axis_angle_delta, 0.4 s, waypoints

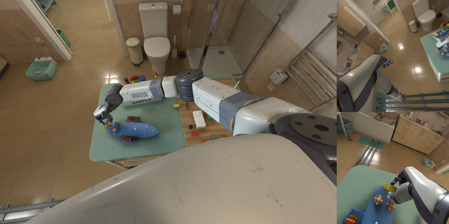R 511 166 72, -23 12 -97, 48 88 -1, 10, tips 16 29 124, 16 62 126, 7 45 63, -10 43 56, -22 42 51. L 338 506 531, 0 0 -100, -100 0 0, 96, tips 15 12 123, 21 -106 124, 4 -106 125, -13 -107 122, -28 -104 102. Base. Head -23 60. Camera 111 -25 707, 46 -20 -87, -39 -92 0

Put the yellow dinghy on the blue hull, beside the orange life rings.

right position: 0.1 0.1 -0.5; rotation: 0.29 -0.52 -0.80 0.4; gripper: 0.0; thumb: 0.2 1.8 -0.5; index: 0.2 -1.8 -0.6; middle: 0.0 0.0 0.0; ring: 0.0 0.0 0.0; little: 0.0 0.0 0.0
left position: 0.0 0.0 0.0
base: 0.0 0.0 0.0
head: 0.1 0.0
